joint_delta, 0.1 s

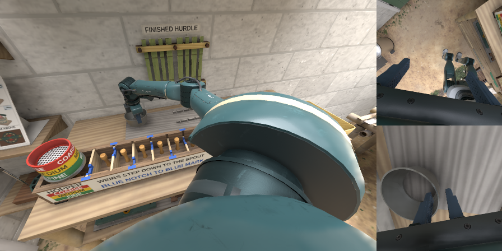R joints 71 45 -74 56 -108 77 128, 599 -424 79, 14 -8 -99, -88 45 -16, 26. L joints 154 59 -115 100 -53 114 -138, 347 316 466, 0 0 -100, 0 -100 0, 110. Torso joints 452. Base. Head -59 42. Camera 72 -72 546, 38 -64 -67, -86 -51 0

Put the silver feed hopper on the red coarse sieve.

R486489500475500476489474
